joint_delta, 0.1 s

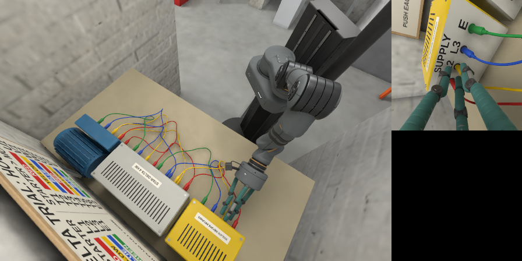R joints -76 24 48 134 30 -75 -129, 456 540 128, 65 60 -46, 42 -79 -43, 24. Torso joints 815. Base. Camera 585 518 831, -13 -43 -90, -97 25 3

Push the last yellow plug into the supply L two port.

R435599503477462525487499 B500500500
